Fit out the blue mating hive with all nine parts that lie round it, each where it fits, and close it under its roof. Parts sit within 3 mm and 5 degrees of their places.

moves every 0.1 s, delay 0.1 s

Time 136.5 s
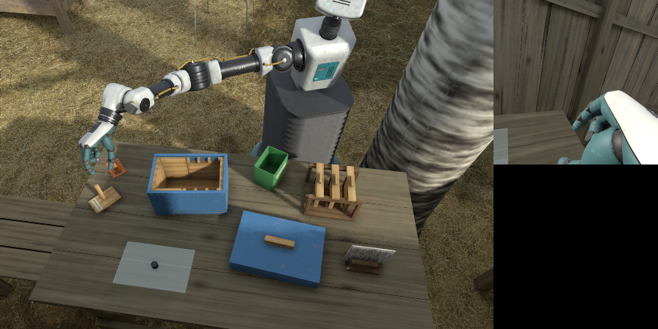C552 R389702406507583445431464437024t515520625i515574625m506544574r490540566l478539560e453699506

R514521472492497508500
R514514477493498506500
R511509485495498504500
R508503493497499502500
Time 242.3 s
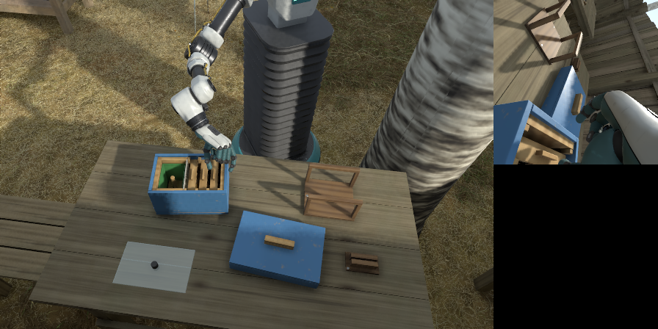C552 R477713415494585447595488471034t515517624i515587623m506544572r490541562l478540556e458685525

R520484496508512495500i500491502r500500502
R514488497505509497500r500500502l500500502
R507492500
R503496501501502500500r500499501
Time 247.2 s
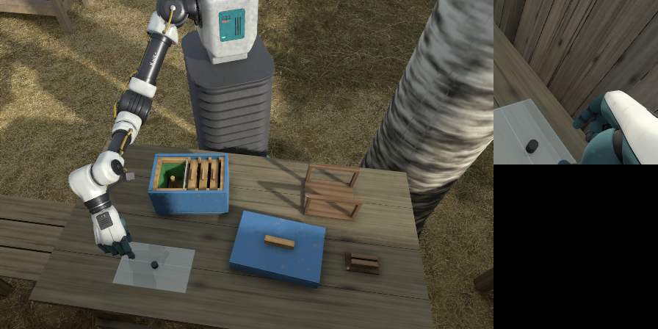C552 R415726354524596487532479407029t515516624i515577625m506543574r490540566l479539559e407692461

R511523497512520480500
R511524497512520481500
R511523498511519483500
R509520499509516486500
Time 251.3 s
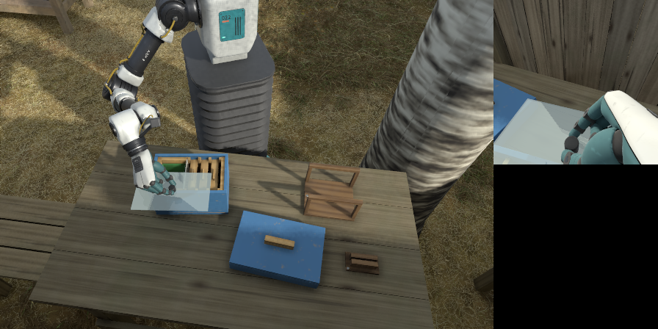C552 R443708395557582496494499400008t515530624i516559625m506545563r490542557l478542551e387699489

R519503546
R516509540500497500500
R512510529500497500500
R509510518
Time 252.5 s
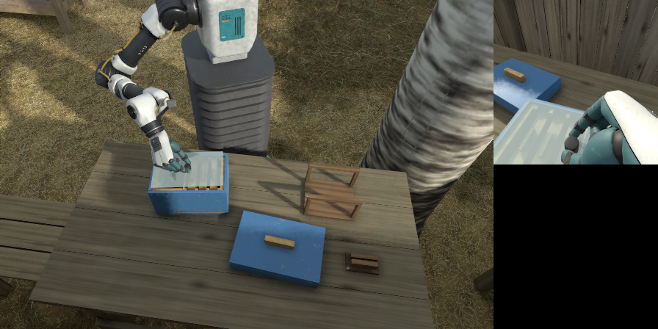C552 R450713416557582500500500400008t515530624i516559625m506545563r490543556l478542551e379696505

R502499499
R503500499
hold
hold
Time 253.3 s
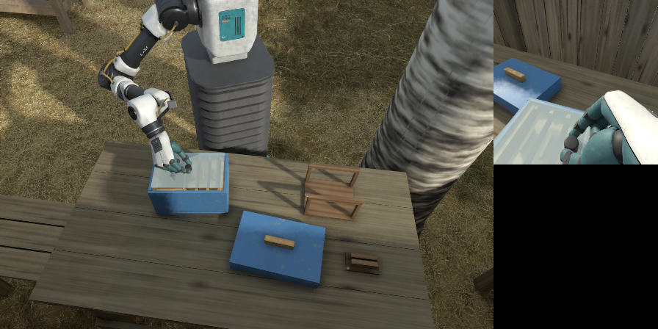C552 R451714415557582499500498400007t517530624i516559625m506545563r490543556l478542551e380698505

R502505500
R501505500
R501504500
R502504500
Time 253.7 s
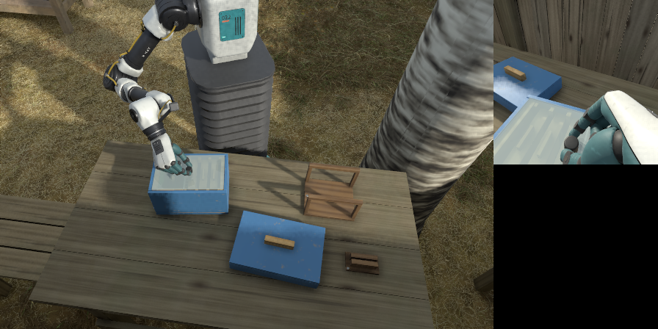C552 R451716415556583498501496400007t516530624i516559625m506545563r490543556l478542551e383701507

R502503500
hold
hold
R501499500
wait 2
Rt500506499i501495499
Rt500499500i500499500
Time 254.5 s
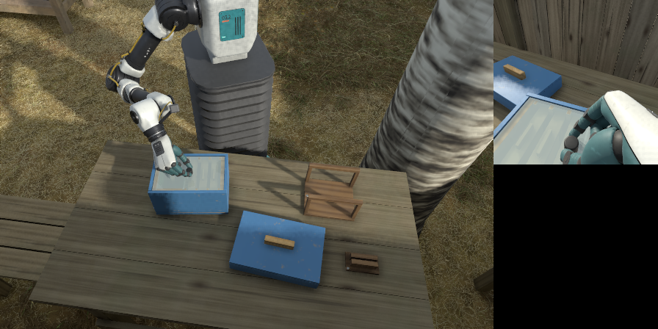C552 R451717415556583498501496400008t516530624i516560626m506545563r490543556l478542551e385703507

Rt500498500i500502500
Rt500496500i499504500
Rt500494500i500509500m500500502r500499502l500499501
Rt499494500m500501504r500497503l500500503
Rt499494500m500500505r500498506l500499503
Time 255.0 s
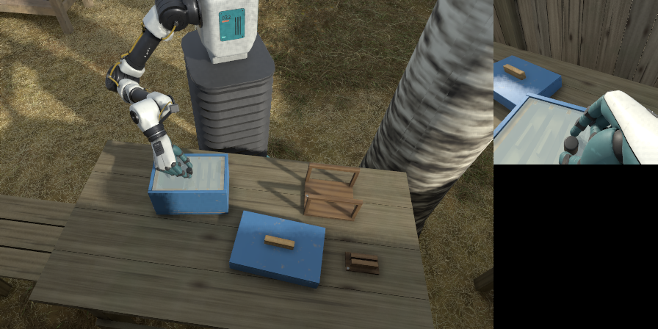C552 R451717415556583498501496400016t517525624i515566626m506545564r490542557l478541552e385703507

Rt498496500m500499507r500499504l501498506
R501494501t498497500m500498505r500500503
R500488501m500499504r500500502l500500503
R499480500t499502500m500500502r500500502l500500502
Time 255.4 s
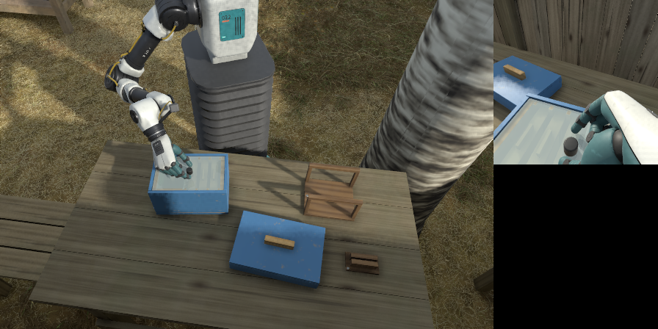C552 R451716415556583498501496400021t515520624i516569626m506544571r490540562l479539558e384702507

R498475500t500504500m500500502r500500502
R499474500m500500502r500500502
R499477500r500500502
R500484500t500501500
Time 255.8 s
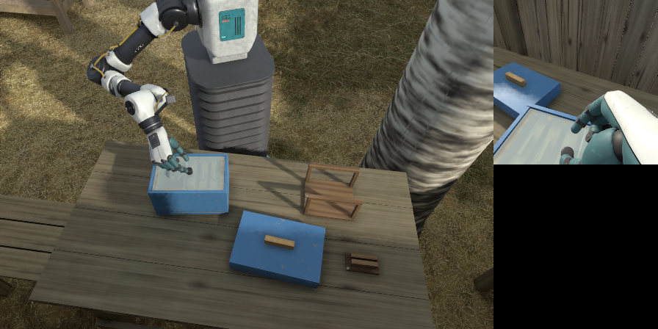C552 R450707415556583498501496400018t515524624i516570626m506543574r490540565l478539559e374690503

R501492500t500501500
hold
hold
hold
Rt500499500i499502500m500500501
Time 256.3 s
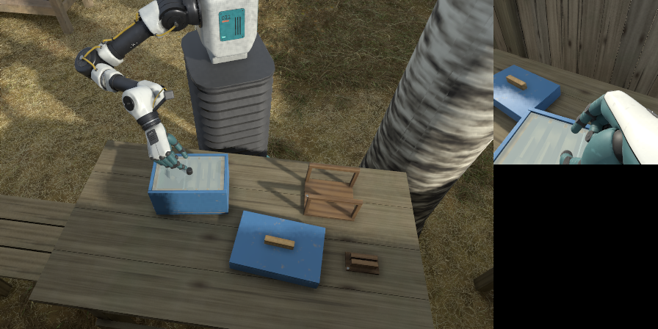C552 R449705415556583498501497400017t515525624i516570626m506543574r490540566l478539559e369681501

Rt500490502i501512502m499501513
Rt500477502i503523501m498512534
Rt500470499i506526499m497540546
Rt500473496i506521497m501561535
Rt500484497i505514498m502548516
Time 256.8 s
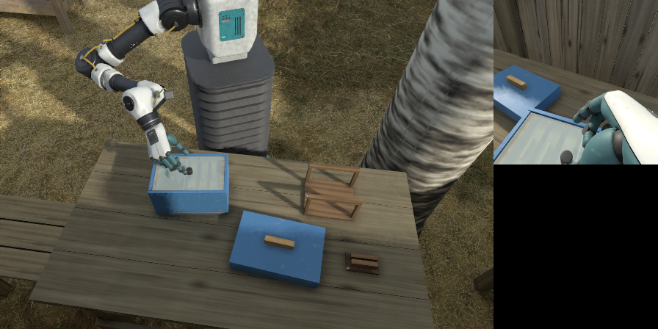C552 R449705415556583498501496400055t515504626i518591627m504556610r490540566l478539559e369681501

Ri503508498m502526501
Rm501508499
hold
Rt500501500i500499500m500498500
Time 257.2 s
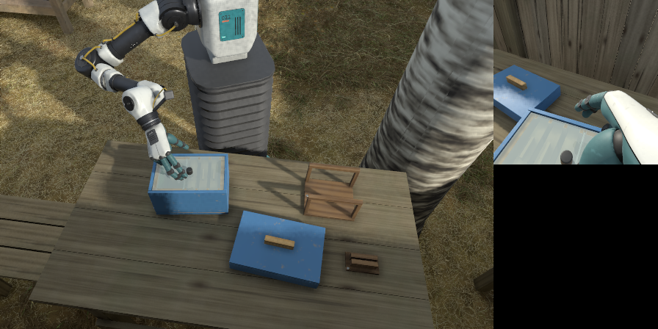C552 R449705415556583498501496400096t515488623i523605624m506605625r490540566l478539559e369681501

R502496497t500512501i500484501m500487500
R501492493500502501500t500516501i500484501
R499486484501504502500t500515500i500486500m500487500
R497481475503506502500t500513500i500487500m500488500
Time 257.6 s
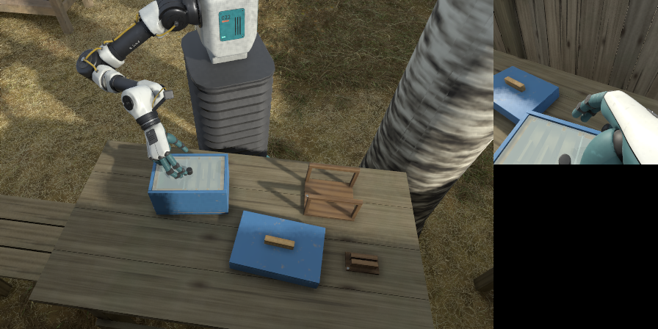C552 R449703413555583497500496400076t515501624i523591625m506594625r490540566l478539559e370682500

R498479467506507502500t500514500i500487500m500488500
R501480463509506502500t500508500i500494500m500488500
R506483460511505502500t500505500i500496500m500495500
R515488457513503501500t500499500i500499500m500501500
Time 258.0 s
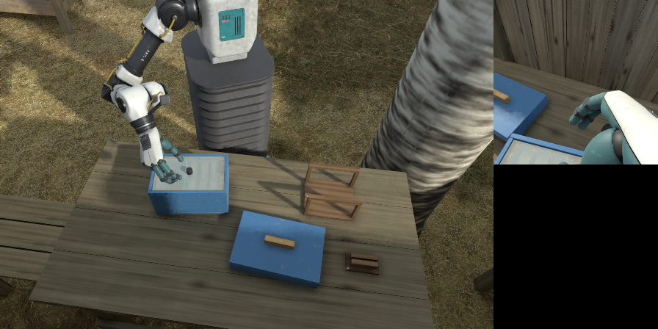C552 R447696400554584500492506401050t515514624i523579625m506579625r490540566l478539559e387698487

R525493455514502499500t500504500i500496500m500499500r500500499
R537497457514501497500t500499500i500501500m500499500r500500501
R545501460511501496500t500504500i500499500m500497500r500501500
R551504465507502497500t501500500m501500500r500500501
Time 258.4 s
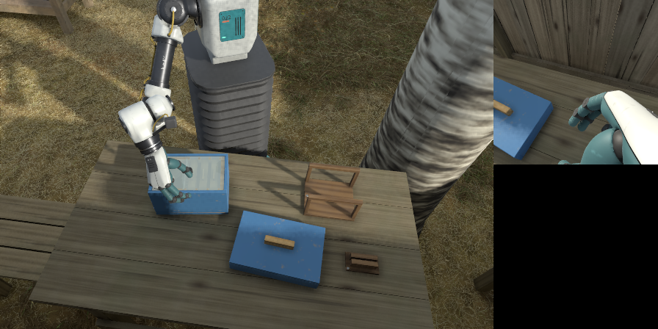C552 R456694385555582513490522403047t515516624i523576625m506579625r490540565l478539559e420701464

R553507470504503498500t500505500i500497500m500498500r500500499
R554510474t500499500i501500500m500499500r500500501
R554512476499503500500t500499500i500501500r500500501
R554515478497504501500r500500501
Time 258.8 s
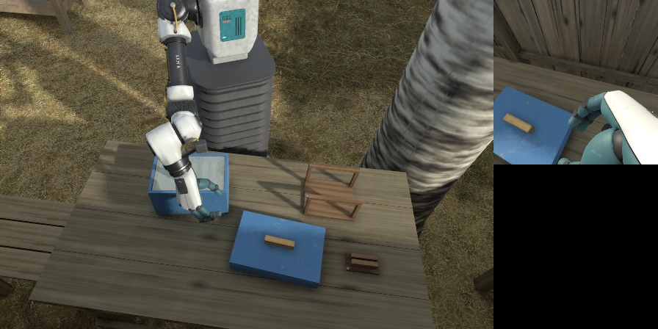C552 R479697371559579519490530405044t515518624i524576625m506577625r490540566l478539559e446695455

R554518481495504503500
R554523484493504504500r500500499
R553528488492503504500
R547535492491503504500
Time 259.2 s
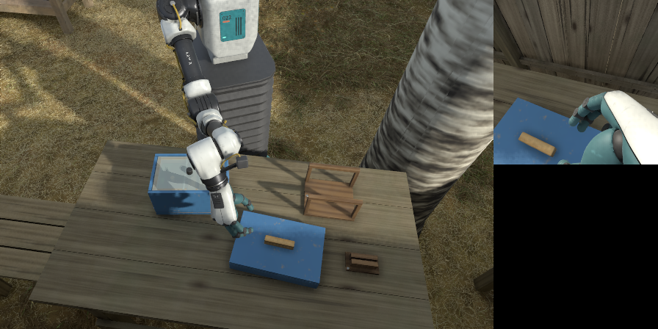C552 R501705364557581512485525404045t515517624i523577625m506577625r490540566l478539559e464690455

R541539496491502503500
R532542500492501502500
R522539502494501502500
R513531503
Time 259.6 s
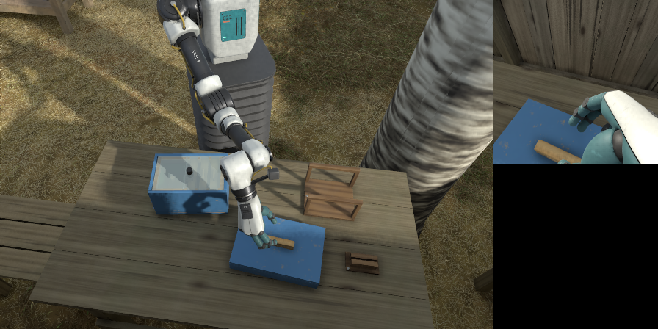C552 R516720361554584504484515402045t515517624i523577625m506577625r490540566l478539559e475690461

R507519503
R503509502499500500500
hold
R500499501
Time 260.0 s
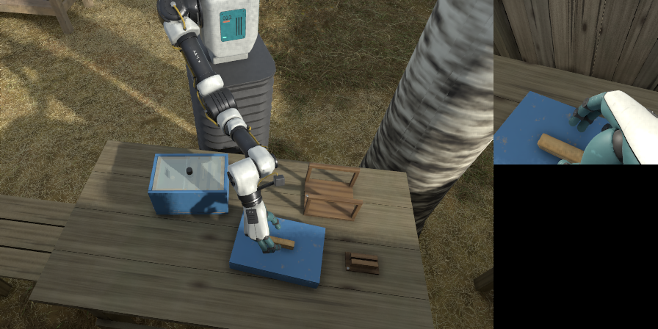C552 R519727362553585502483512402045t515517624i523577625m506577625r490540566l478539559e476691463

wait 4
R499497502
hold
R499498502
hold
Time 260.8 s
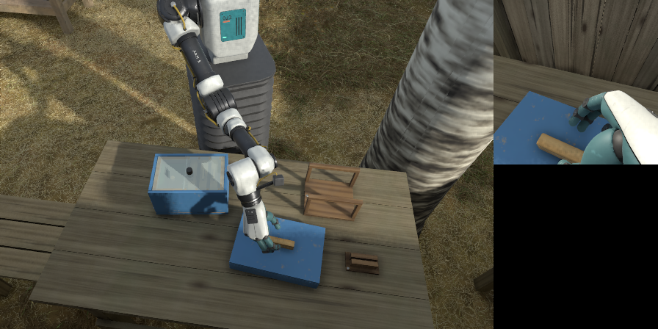C552 R518727362553585502483512402045t515517624i523577625m506577625r490540566l478539559e476692463

hold
hold
R503506502t500505500i500496500m500495500
R505514502
R507520502t500505500i500496500m500495500
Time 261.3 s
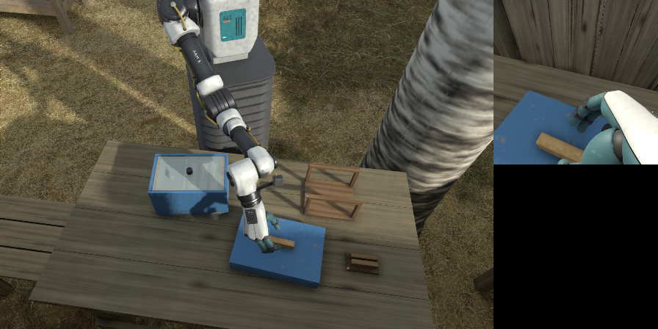C552 R518729362553585501483512402041t515519624i523575625m506574625r490540566l478539559e476692463

R507519502499501500500t500504500i500496500m500495500
R506515502t500504500i500496500m500495500
R504510502i500496500m500495500
R502504501t500504500i500496500m500495500
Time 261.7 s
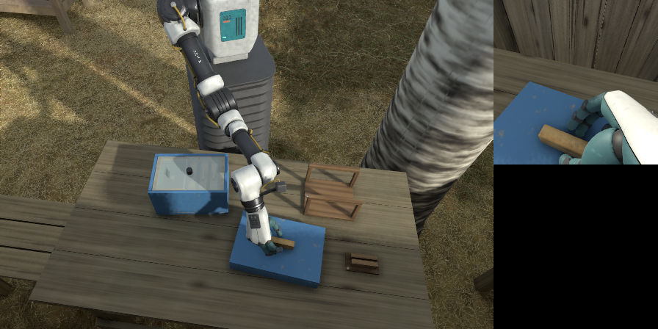C552 R521736362553585501483512402030t515524624i523570625m506568625r490540566l478539559e477692464

Rt500504500i500496500m500495500
Rt500504500i500496500m500495500
Rt500504500i500496500m500495500
Rt500504500i500496500m499500500
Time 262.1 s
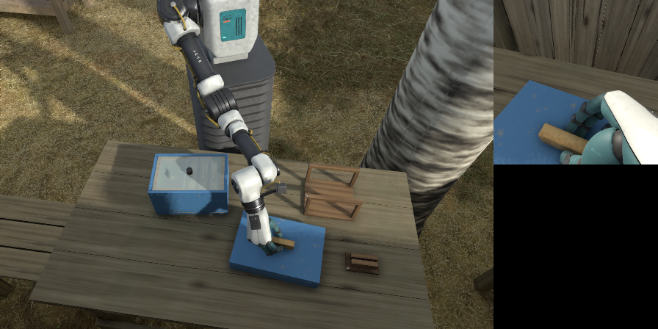C552 R521737362553585500482511402021t515528624i523565625m506563625r490540566l478539559e477692464

Rt500502500i500496500m500501500
Rt500499500i500496500
Rt500506498i500498499m500496499
R501497501t501517495i499493498m500491497r500501498l501500498
R501493501t502527490i498488495m499487494r500500497
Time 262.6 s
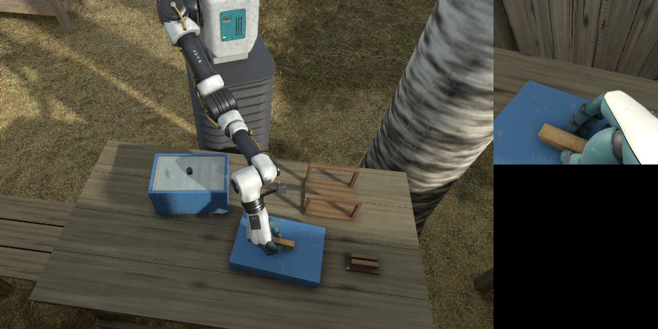C552 R521737362553585500482512402017t515530624i524562625m506562625r490540566l478539559e477692464

R499485497500499500500t503528489i498487495m499487494r500500497l501500497
R498475491t503524491i498488496m499488495r500500497
R493463483499498500500t503526490i498487495m499487494r500500497l501500498
R488455478500497500500r500500497l500500498
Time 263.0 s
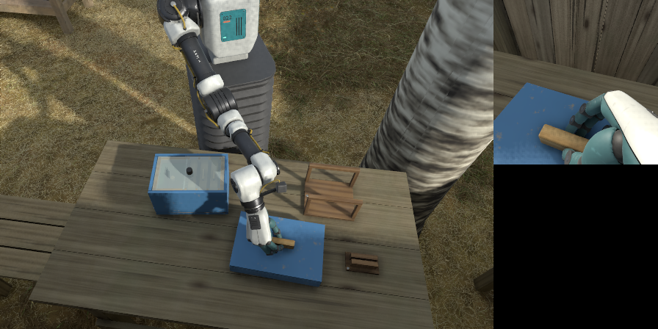C552 R520732360553585501483512402015t515532624i524561625m506562625r490540562l479539556e477690462

R481450477500496500500t504526490r500500497l500500498
R476448481500495500500l500500498
R469451490500495500500m500486493r500501497l500501498
R464451500499495500500
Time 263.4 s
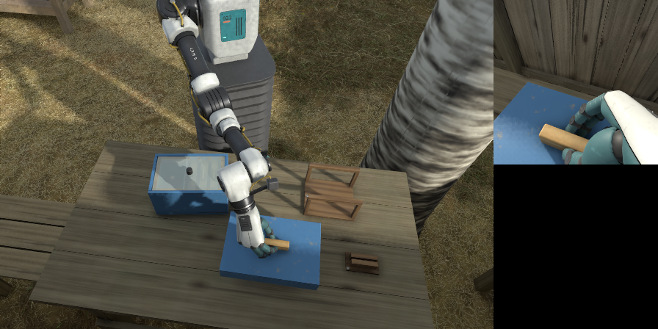C552 R512714352553585505489512401015t515532624i524561625m505562625r490540559l479539553e473681453

R461455512500496500500
R460458521500496500500r500501499l500501499
R459463529500496500500
R459468534500496500500
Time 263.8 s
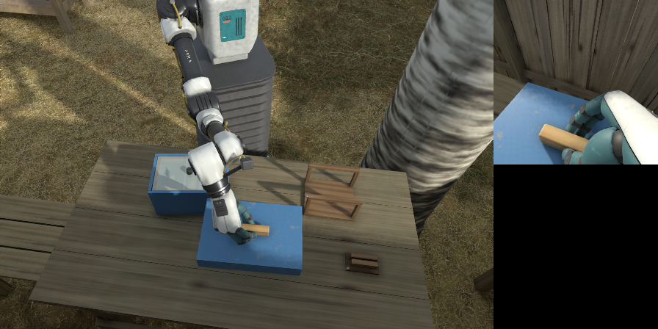C552 R499700355552585506494512401015t515532624i524561625m506561625r490541557l479541552e465684452

R460473539500497500500r499501499l500501499
R461476541501497500500
R462480544501497500500
R462483546501497500500
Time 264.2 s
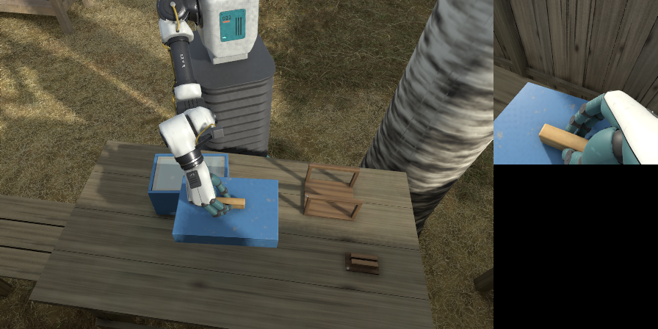C552 R482688371552585509498511401015t515532624i524561625m506561625r490542556l478542551e454693455

R463487548501497500500
R463489549501497500500
R464494550501497500500
R464499550
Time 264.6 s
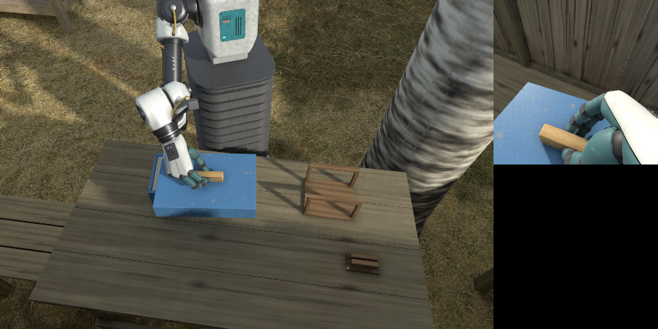C552 R469684387552585510501511401015t515532624i524561625m506561625r490542556l478542551e437700460

R469505546501498500500
R475509540501498499500
R480513534501498499500
R484517528501498499500
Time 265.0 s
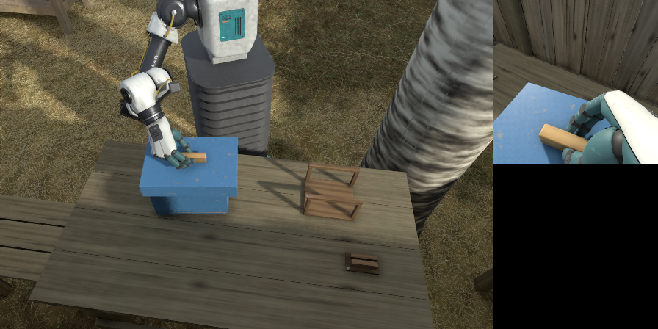C552 R455687406551585512504511401015t515532624i524561625m506561625r490542556l478542551e404701473

R488519523
R493517516500499500500
R496513510500499500500
R500507504
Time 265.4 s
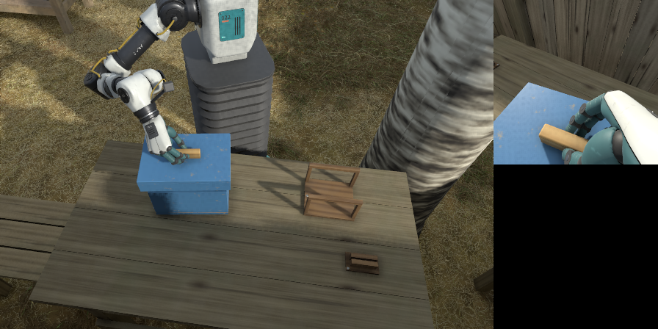C552 R451694414551585513506512401015t515532624i524561625m506561625r490542556l478542551e377687488

hold
R502498499
hold
hold
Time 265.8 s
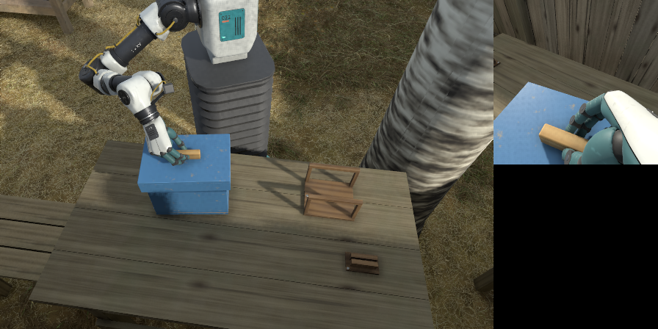C552 R450696415551585513507512401015t515532624i524561625m506561625r490542556l478542551e374684490

R502502500499501500500
R502506500499502499500
R502509500499502499500
R502508500
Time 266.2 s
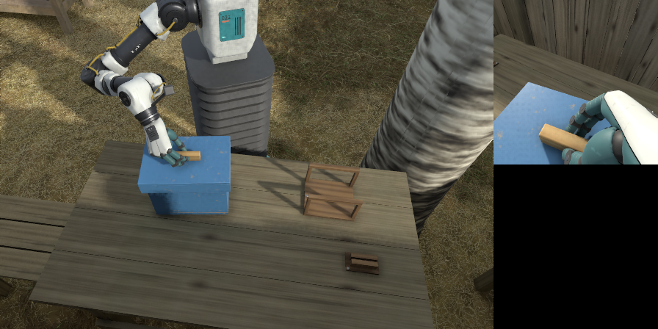C552 R450698415552585512505511401015t515532624i524561625m506561625r490542556l478542551e374685491

R502508500499501500500
R502507500
R502506500
R502505500
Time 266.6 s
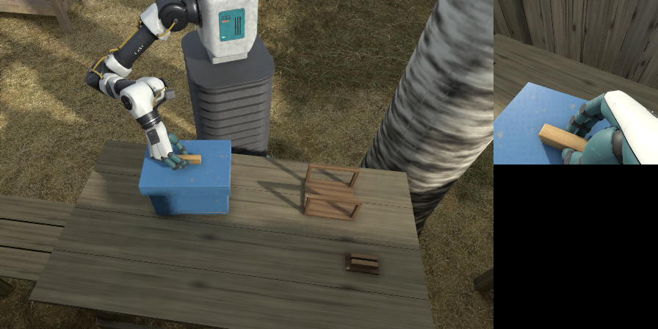C552 R450702415552585510504510401015t515532624i524561625m506561625r490542556l478542551e376689493

R502506500
R502507501
R502508501
R502507501
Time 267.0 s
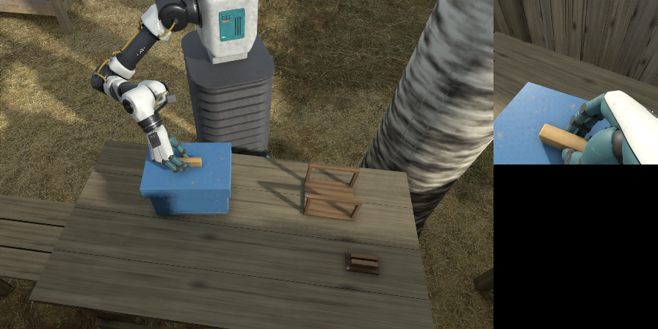C552 R451705415552585510504510401015t515532624i524561625m506561625r490542556l478542551e379693495

hold
R501500500
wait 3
R502498500
R503498499
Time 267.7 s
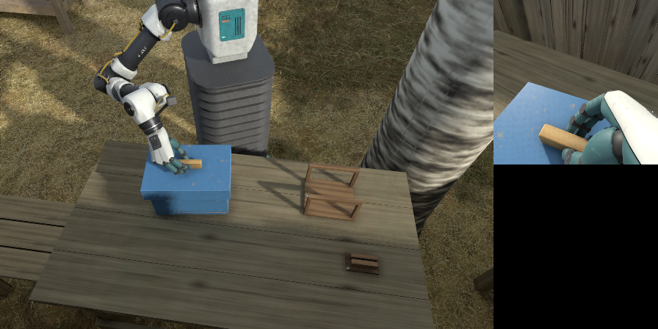C552 R450707415552585510504510401015t515532624i524561625m506561625r490542556l478542551e380695496

hold
R503498500
hold
hold
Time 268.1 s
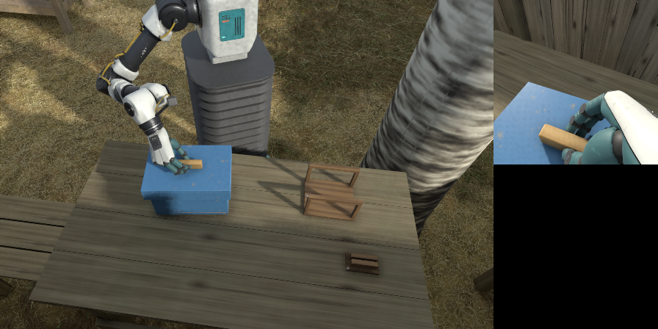C552 R451707415552585510504510401015t515532624i524561625m506561625r490542556l478542551e382696496

hold
R502499500t502514496i499494498m500493497
R502498500t499500500i500499500m500499500
Rt500498500i500502500m500502500
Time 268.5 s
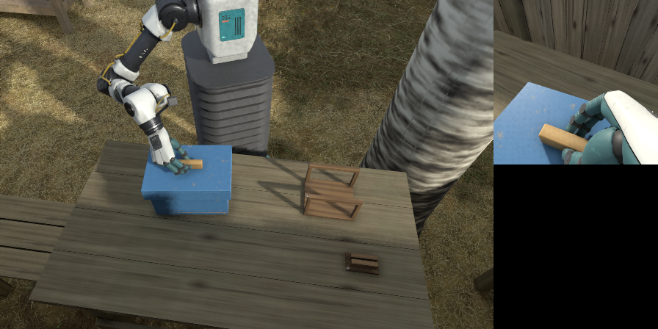C552 R451707415552585510504510401016t515531624i524561625m506562625r490542556l478542551e382697496

Rt500496500i500504500m500504500
Rt500495500i500507500m500506500r500499502l500499501
Ri500505500r501497503l501497503
Rr500499506l500499504
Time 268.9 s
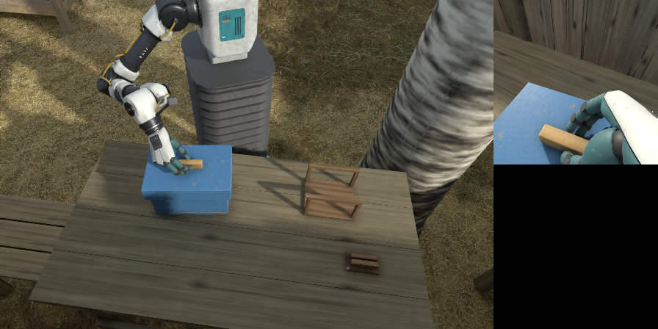C552 R451707415552585510504510401026t515526624i524567625m506567625r490542557l478541551e382697496

R503491501t501491500i500509500m500509500r500499504l500499503
R507476501r500500503l501499505
R513462501r500500502
R520453502r500500502l501500504
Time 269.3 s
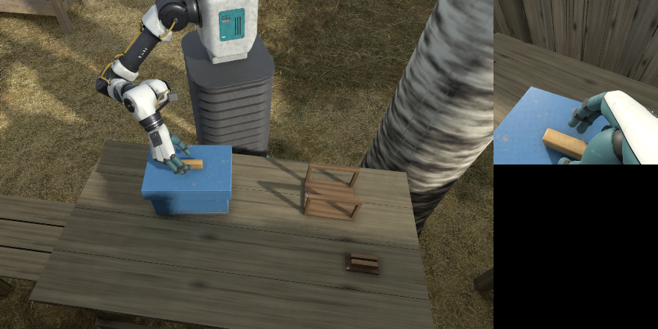C552 R452702415552585510504510401043t515518624i524576625m506576625r490540562l479539557e382696494

R525453503t500499500r500500502l500500502
R526455503r500500502
R522465503r500500502
R515475502
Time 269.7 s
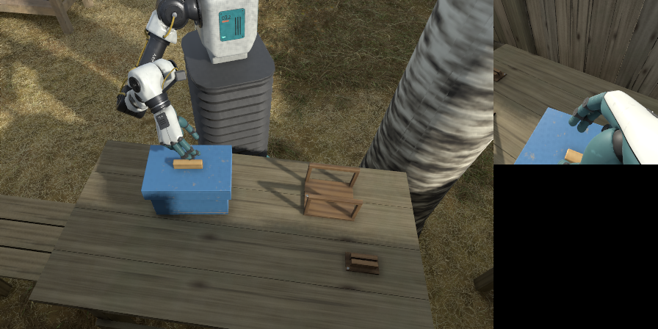C552 R461684416553584510504509401045t515516624i524577625m506577625r490540565l479539559e400703479

R509485502
hold
hold
hold
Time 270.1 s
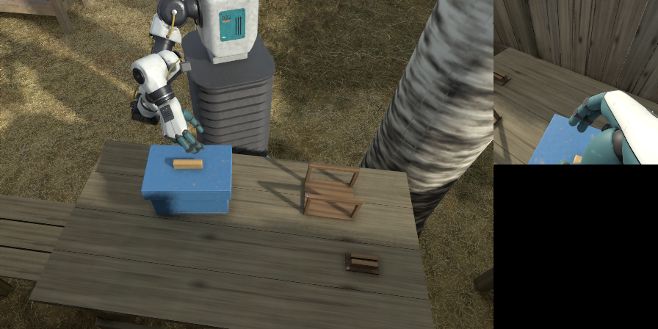C552 R464680416552585510504510401045t515516624i524577625m506577625r490540566l479539560e412705472

hold
hold
hold
hold
